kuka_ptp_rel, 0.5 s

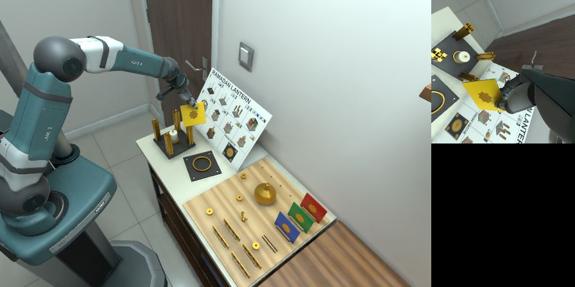R joints -84 33 91 23 -67, 149 629 252, 57 18 -80, -67 67 -33, 0, tips 16 41 124, 24 54 126, 7 54 125. Torso joints 738. Base. Camera 640 -71 943, -33 60 -73, 86 51 3

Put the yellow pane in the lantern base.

PTP_REL {A1 -10.90, A2 -1.52, A3 -2.58, A4 7.09, A5 -4.88}
